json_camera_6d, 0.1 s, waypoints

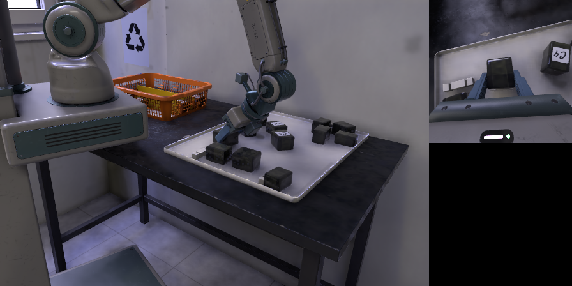R 37 -21 947, -46 48 74, 75 -24 62, 49. Base. Camera 379, 3 -92 -38
{"arm": {"position": [0.037, -0.021, 0.947], "rotation": [-0.476, -0.843, 0.251, 0.747, -0.237, 0.621], "gripper": 0.049}, "base": [0.000, 0.000, 0.000]}

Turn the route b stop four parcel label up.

{"arm": {"position": [0.051, -0.066, 0.932], "rotation": [-0.513, -0.572, 0.640, 0.840, -0.181, 0.511], "gripper": 0.044}, "base": [0.000, 0.000, 0.000]}
